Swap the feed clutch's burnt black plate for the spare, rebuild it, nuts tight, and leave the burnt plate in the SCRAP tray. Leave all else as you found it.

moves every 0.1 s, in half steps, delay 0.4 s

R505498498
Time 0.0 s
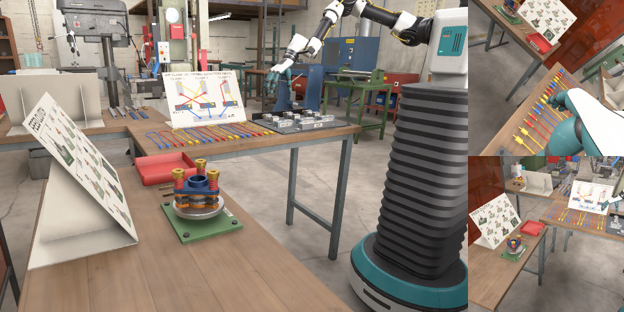C519 R550542596500600500417500444096t515488623i521606624m504606625r487607622l472604602e628446642

hold
Ri501500500r500489501l500498501
R504496500i502500500m501500500r500458494l502476507
Rm502500500r502436467l506446496
Rm502500500r503448447l507438468
Ri501500500r502476454l504461454
Rr501496475l502487462
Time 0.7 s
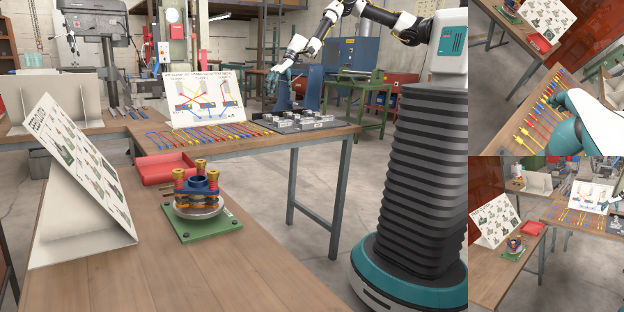C519 R550542596500600500417500444096t515488623i522605624m504606625r487600622l472603603e628446642

Rr500500493l500501484
Rt500501500i500499500m500499500r500500497l501500495
R512496481t500512501i500485501m500488500l501500497
R520492454i500485501r500500499
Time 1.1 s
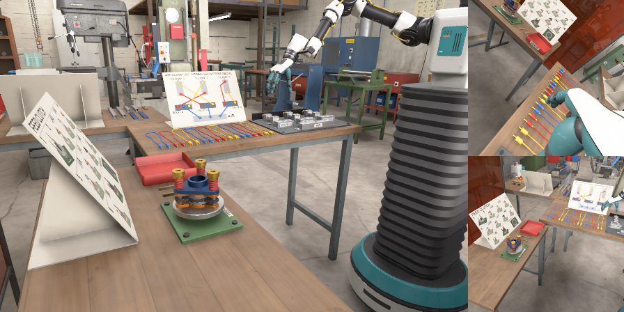C519 R550542596500600500417500444096t515488623i523605624m506606625r490540571l478538570e628446642

R521490452t500514501i500487500m500488500l500500499
R513494473t500512500i500489500m500488500
Rt500513500i500488500m500488500
R504498500t500513500i500488500m500488500
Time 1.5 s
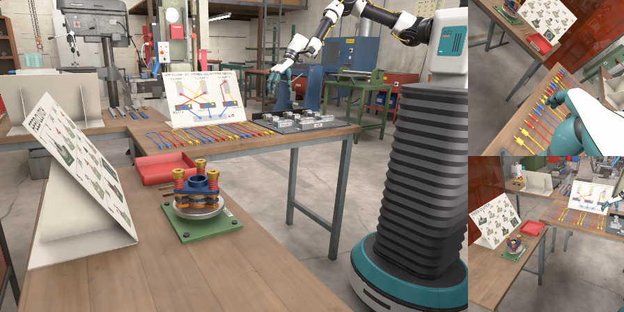C519 R551542594500600500417500444089t515494624i524597626m506600625r490540567l479539560e628446641

Rt500512500i500489500m500488500
Rt500509500i500495500m500490500
Rt500502500i500496500m500495500
R502494501t500502500i500499500m500497500
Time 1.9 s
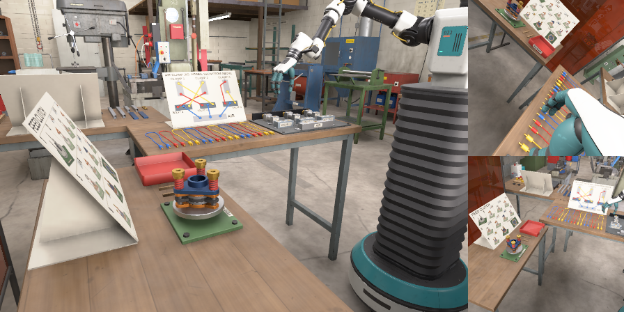C519 R553541589500600500417500444058t515510624i524581625m506585625r490540566l479539560e627445639

R500492506501502503500t500502500i500497500m500498500r500500499
R499488515500504504500t501512498i500493499m500494498r500500497l500501498
R498486523500504504500t500504499i500498499m500498499r500500499l501500500
R494484528500504504500t500499500i500502500m500501500r500500501
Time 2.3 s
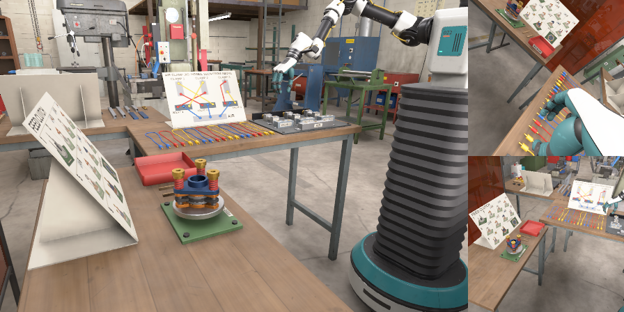C519 R553541589500600500417500444040t515519624i524573625m506574625r490540566l479539560e628445639

R492482531500506506500l500500501
R492478538500508506500
R492478544502508507500
R493478547502510507500
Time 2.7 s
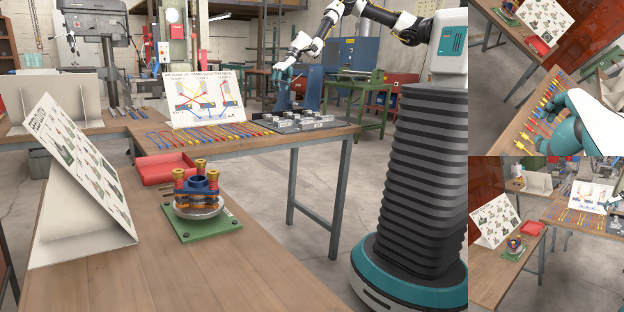C519 R551539593498600500416499445029t516526623i524569625m506570624r490540565l479539559e629446643

R494478549502510507500
R495478552501510509500
R495480552499512508500
R497484552500512506500
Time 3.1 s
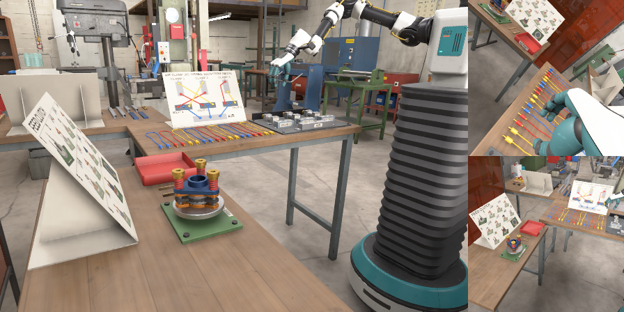C519 R549536601493600501414495450036t515521624i524572625m506573625r490540566l478539560e632448651

R500488551500512506500
R501492548500512506500
R503496542498512506500
R503498537499512504500
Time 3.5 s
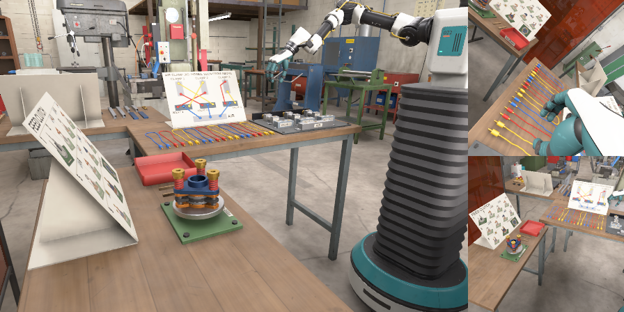C519 R547532612488599501410490457036t515521624i524572625m506573625r490540566l478539560e636454662

R505502532499512504500
R503504527499512504500
R504510519497512503500
R502510511497512503500e516600502
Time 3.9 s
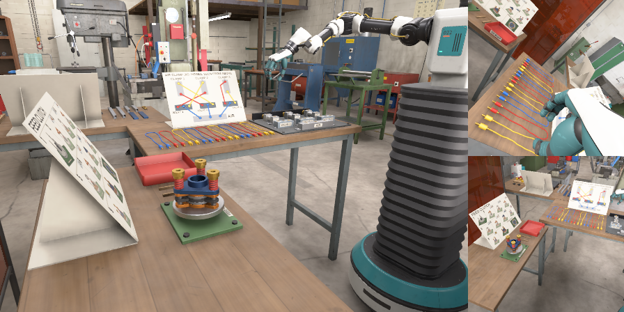C519 R546531622484599501407486465036t515521624i524572625m506573625r490540566l478539560e642466673

R503512503495512502500e509610493
R502514494495512502500e503608480
R501514485496512500500
R500516477494512500500
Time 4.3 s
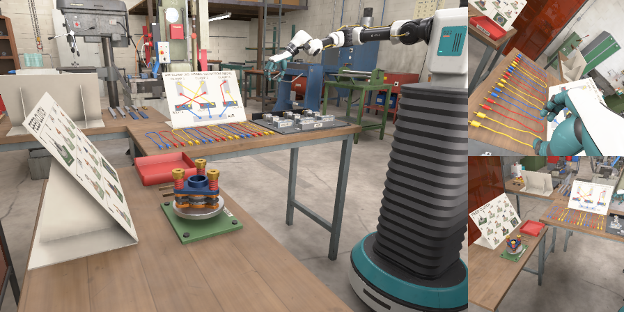C519 R546533627482598501405483473036t515521624i524572625m506573625r490540566l478539560e646482678

R499512470494512498500
R498512465494514498500
R495512462494516498500
R495514462495518496500
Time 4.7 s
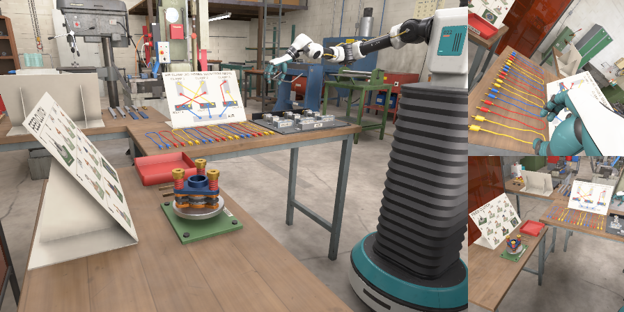C519 R546536626482598498403482482036t515521624i524572625m506573625r490540566l478539560e647504674

R496514460495522496500
R496514460496524494500
R498512461498526495500
R501512458498528493500
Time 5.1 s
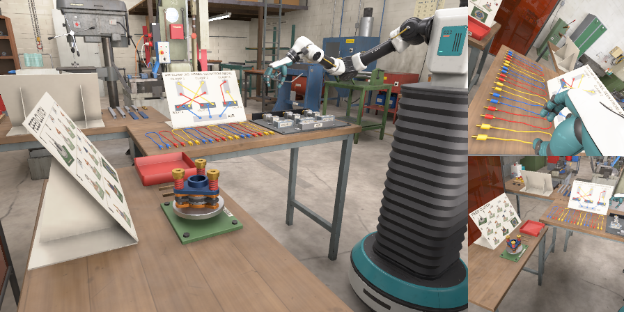C519 R545539619483598495402483493036t515521624i524572625m506573625r490540566l478539560e645522661

R505512455498528493500
R508508452498526493500
R511504449501524492500
R516500446501524492500
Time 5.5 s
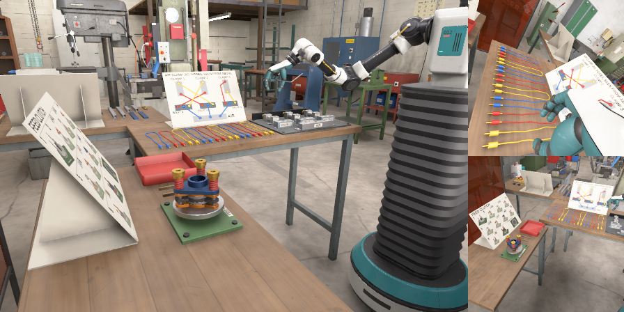C519 R545543611486599495401487511036t515521624i524572625m506573625r490540566l478539560e642533642

R519496445501522492500
R521492446502518494500
R521488446502516494500
R522486448502514494500
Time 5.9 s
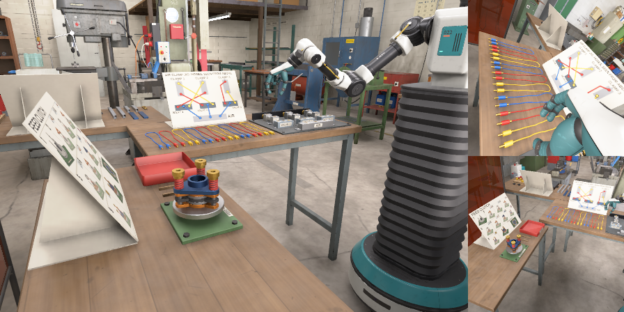C519 R546545601491600496405493529036t515521624i524572625m506573625r490540566l478539560e640538623

R522484453502514494500
R521484457502512494500
R519484462501510496500
R519484469501506496500
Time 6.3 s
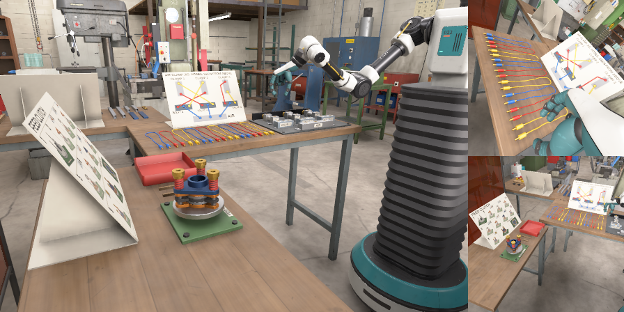C519 R550544590496600498409497541036t515521624i524572625m506573625r490540566l478539560e640538606

R516488474501504498500
R512488481501504498500
R509490486
hold
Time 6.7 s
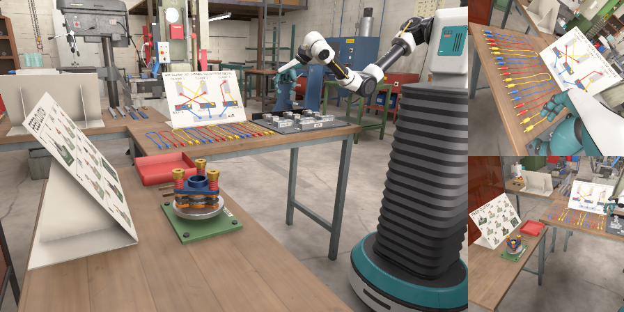C519 R553541581499600499413499548036t515521624i524572625m506573625r490540566l478539560e640535594

hold
hold
hold
hold
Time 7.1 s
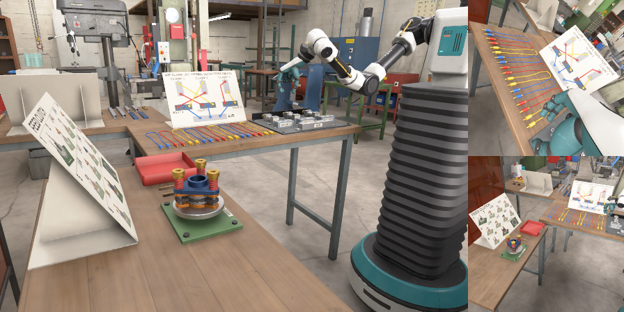C519 R555540578500600500414500550036t515521624i524572625m506573625r490540566l478539560e640534590

R505494498
hold
R505494498
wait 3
B502499501
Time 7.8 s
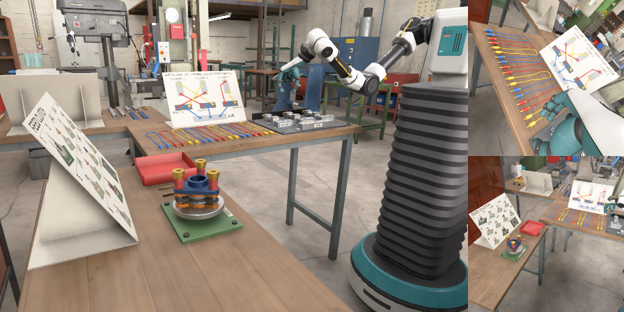C519 R556540578500600500414500550036t515521624i524572625m506573625r490540566l478539560e641534589

B505498503
B510497507
B514496510
B519495513
B523493515
B527492518
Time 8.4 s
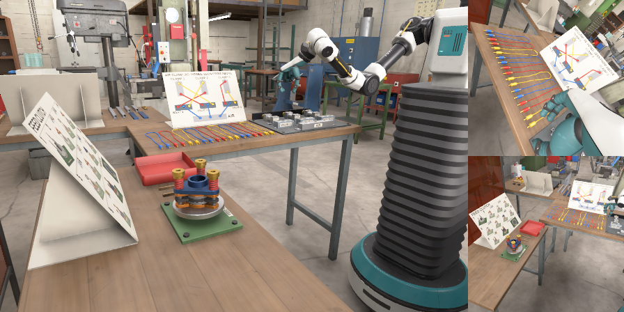C519 R555539577500600500413500550036t515521624i524572625m506573625r490540566l478539560e640534589

B531490521
B535490524
B538489526
B541488527
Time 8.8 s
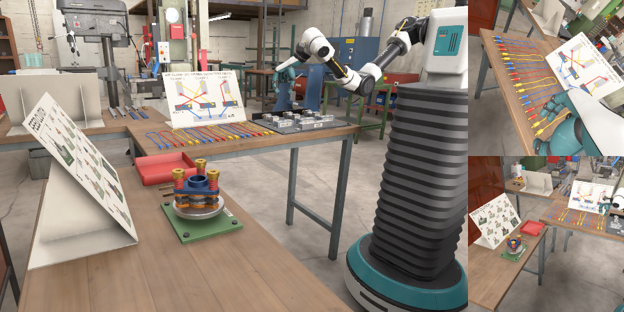C519 R548539569500600500412500547036t515521624i524572625m506573625r490540566l478539560e632534583

B544487529
B547487531
B549487533
B550486534
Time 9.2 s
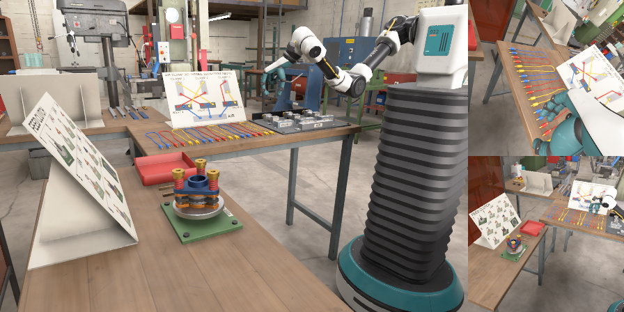C519 R535540552500600500409500541036t515521624i524572625m506573625r490540566l478539560e618534572

B551485534
B552485535
B552486535
B552486535
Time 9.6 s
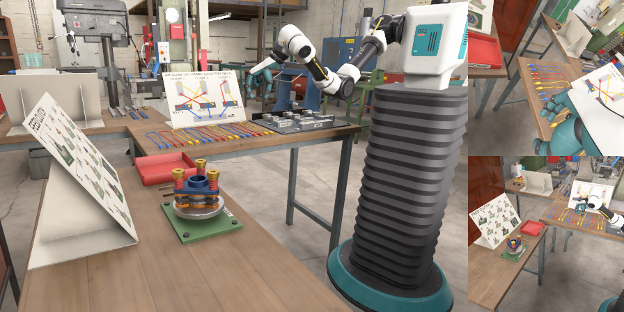C519 R519540529500600500406500533036t515521624i524572625m506573625r490540566l478539560e600534556

B552485534
B551485534
B550486534
B548487533
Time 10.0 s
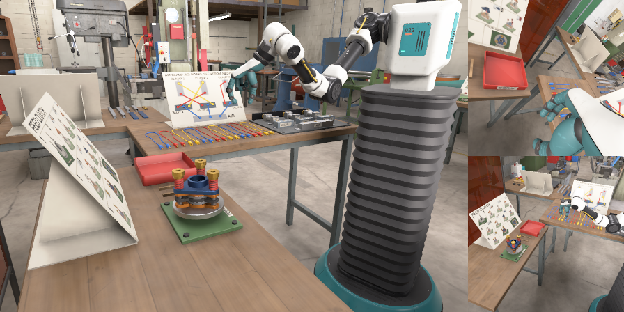C519 R504540501500600500403500523036t515521624i524572625m506573625r490540566l478539560e582534536

B545487530
B543487529
B541488527
B537489525
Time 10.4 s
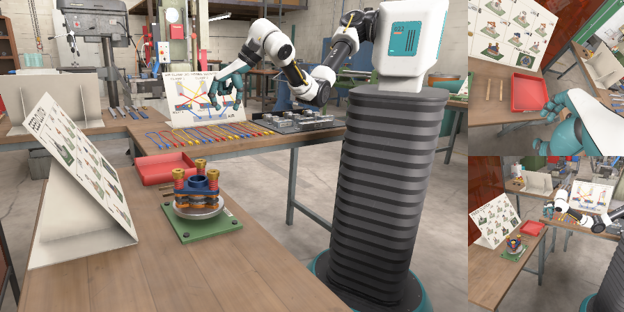C519 R492540472500600500401500513036t515521624i524572625m506573625r490540566l478539560e566534515

B534490523
B530491520
B526493518
B522494515
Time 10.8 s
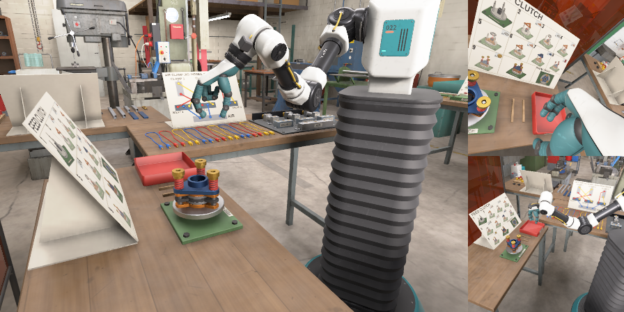C519 R484540446500600500400500505036t515521624i524572625m506573625r490540566l478539560e555534495

B518495512
B513496509
R503496503 B508497506
hold
